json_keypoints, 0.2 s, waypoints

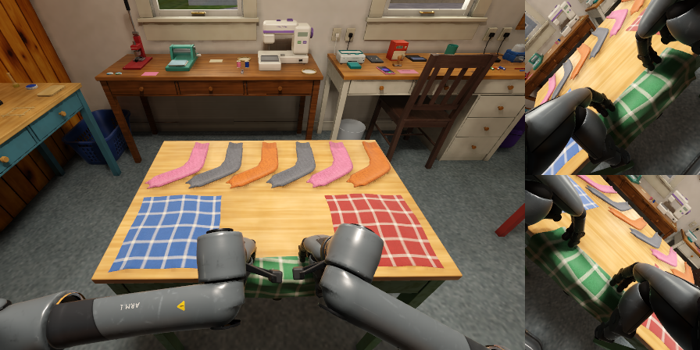R 400 -150 139, -16 -1 -99, 99 6 -16, 75, tips 17 1 123, 28 93 125, 6 91 125, -13 40 66. L 410 12 139, -15 6 -99, -97 21 16, 75, tips 17 -1 123, 28 -92 125, 6 -92 125, -13 -40 67. Base. Head -5 41. Camera 132 -7 689, 75 -7 -66, -9 -100 0
{"right": {"points": [418.7, -147.9, 257.4, 352.8, -152.4, 146.5, 446.5, -146.7, 131.4], "thumb": [16.7, 0.6, 123.4], "index": [27.8, 92.9, 124.8], "middle": [5.6, 91.3, 124.9], "ring": [-13.1, 39.9, 66.5]}, "left": {"points": [427.5, 4.2, 257.3, 364.3, 21.6, 146.1, 455.7, 1.6, 131.4], "thumb": [16.5, -0.8, 123.1], "index": [27.7, -92.1, 124.9], "middle": [5.6, -91.9, 124.8], "ring": [-13.1, -40.4, 66.8]}, "base": [0.0, 0.0, 0.000], "head": [-0.089, 0.721]}

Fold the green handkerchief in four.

{"right": {"points": [444.2, -150.7, 255.2, 376.5, -155.1, 144.9, 472.1, -149.4, 128.8], "thumb": [16.8, 0.7, 123.4], "index": [28.0, 92.7, 124.7], "middle": [5.6, 96.2, 124.9], "ring": [-13.1, 39.9, 66.6]}, "left": {"points": [453.6, 2.0, 254.0, 388.1, 20.3, 144.0, 481.2, 0.2, 127.7], "thumb": [16.7, -0.8, 123.2], "index": [27.7, -94.1, 124.7], "middle": [5.6, -94.5, 123.8], "ring": [-13.2, -39.7, 66.6]}}
